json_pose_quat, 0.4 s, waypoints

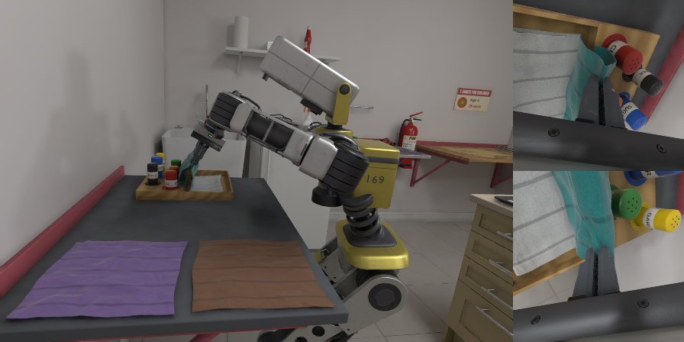R 528 -316 125, 45 11 -88, 86 22 47, 2. L 480 -127 127, 45 11 -88, 86 22 47, 3. Base. Camera 181 867 363, 8 -97 -25, -99 -10 6
{"right": {"position": [0.528, -0.316, 0.125], "rotation": [0.148, 0.596, 0.766, 0.189], "gripper": 0.002}, "left": {"position": [0.480, -0.127, 0.127], "rotation": [0.149, 0.596, 0.766, 0.190], "gripper": 0.003}, "base": [0.000, 0.000, 0.000]}

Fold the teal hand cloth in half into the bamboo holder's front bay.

{"right": {"position": [0.510, -0.320, 0.110], "rotation": [0.156, 0.593, 0.764, 0.200], "gripper": 0.000}, "left": {"position": [0.462, -0.131, 0.111], "rotation": [0.157, 0.594, 0.763, 0.202], "gripper": 0.006}}
